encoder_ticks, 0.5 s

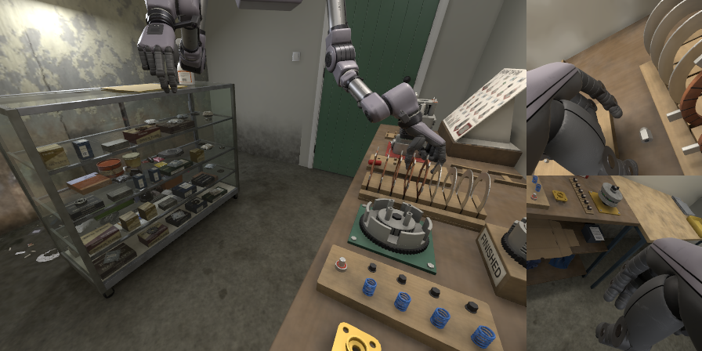R joints -6 14 126 10 -83 8, 431 -315 1087, 0 0 -100, 100 0 0, 24, tips 15 27 124, 22 66 126, 5 66 125, -11 41 66, -27 38 60. L joints 13 6 55 -32 -47 81, 516 400 857, 11 -6 -99, -50 -87 -1, 31, tips 15 -14 124, 23 -77 126, 5 -43 74, -11 -40 66, -27 -38 59. Torso joints 662. Base. Camera 1050 -180 1143, -88 14 -46, 15 99 1
1985,2208,3484,2165,1106,2143,24,15,27,124,22,66,126,5,66,125,-11,41,66,-27,38,60,2191,2113,2672,1680,1518,2967,31,15,-14,124,23,-77,126,5,-43,74,-11,-40,66,-27,-38,59,662,0,0,2048

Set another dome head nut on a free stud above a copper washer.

1985,2208,3484,2165,1106,2143,24,15,27,125,22,66,126,5,67,125,-12,40,66,-27,38,59,2217,2117,2598,1707,1611,3034,16,15,-25,123,22,-62,124,5,-43,73,-11,-40,65,-27,-38,58,662,0,0,2048
